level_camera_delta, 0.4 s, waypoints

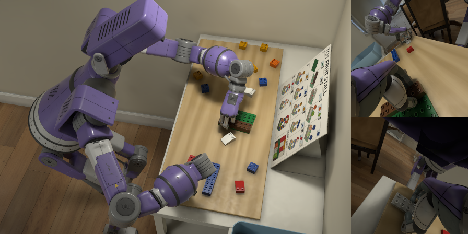R -81 1489 834, 0 100 0, -92 0 40, 16, tips 17 25 107, 17 67 108, 7 44 68, -10 40 60. L 128 1459 1116, 1 100 0, 39 0 92, 25, tips 15 -25 124, 24 -66 125, 6 -66 124, -10 -43 56. Base. Camera 1498, -4 79 62, 100 5 0

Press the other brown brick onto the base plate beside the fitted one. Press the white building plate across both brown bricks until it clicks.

R501494501500500500486t501505498i501492498m500500496r500501497 L500500500500500500485t502482494i499509498m499508498r500500500 B500500500
